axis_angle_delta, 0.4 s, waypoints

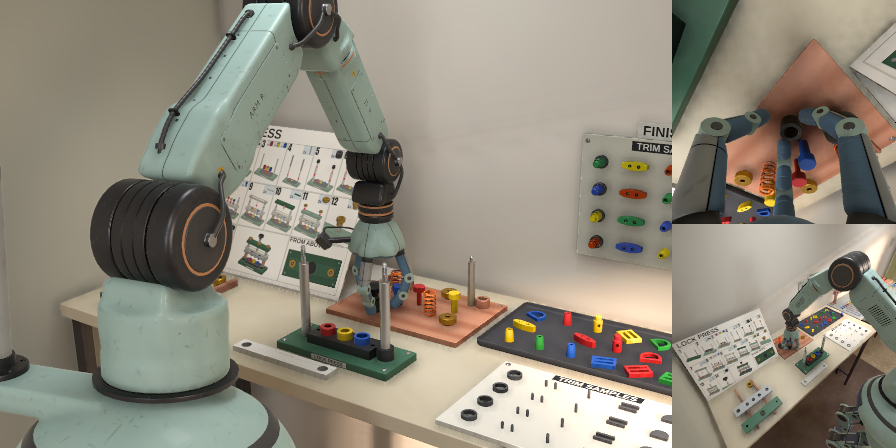R 510 -82 31, 0 0 -100, 99 -11 0, 40, tips 0 -28 147, 25 14 147, -24 14 147. Base. Camera -826 -505 610, 89 33 -30, 34 -94 -3

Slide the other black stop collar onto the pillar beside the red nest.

position: 0.0 0.0 0.0; rotation: 0.63 0.39 0.68 0.2; gripper: 3.4; thumb: 0.0 0.3 0.1; index: -0.3 -0.1 0.1; middle: 0.2 -0.2 0.1
